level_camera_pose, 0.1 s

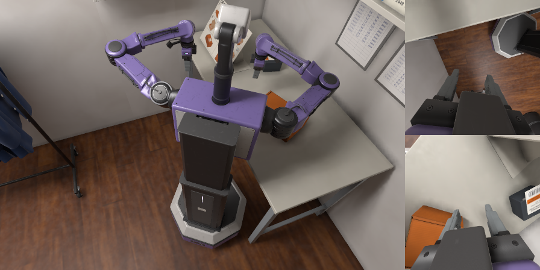R 302 920 1058, 2 98 18, 19 -18 96, 56. L -67 893 1077, 1 100 0, -5 0 -100, 60. Base. Camera 1086, 1 82 57, 100 -1 0
R575730515502598518519482596056 L483723519501600500495500400060 B500500500

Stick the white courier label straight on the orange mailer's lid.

R577732526507589544537457582054
